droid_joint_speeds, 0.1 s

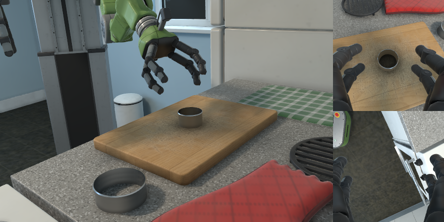R joints -19 36 49 31 133 140 128, 628 23 209, 6 14 -99, 94 32 11, 126, tips 18 -74 147, 18 74 147, -18 74 147, -18 -74 147. L joints 15 -17 49 80 149 70 -95, 613 387 119, 71 37 -60, 47 -88 0, 84, tips 18 50 147, 18 -50 147, -18 -49 147, -18 49 147. Torso joints 802. Camera 1316 323 303, -94 4 -34, 6 100 -6

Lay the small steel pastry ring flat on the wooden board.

[0.00, 0.02, -0.03, -0.01, 0.01, -0.02, 0.01, 0.00, 0.000, 0.000, 0.000, 0.000, 0.000, 0.000, 0.000, 0.000, 0.000, 0.000, 0.000, 0.000, -0.07, -0.31, 0.22, 0.33, -0.14, 0.32, -0.11, 0.29, 0.000, 0.000, 0.000, 0.000, 0.000, 0.000, 0.000, 0.000, 0.000, 0.000, 0.000, 0.000, 0.000]
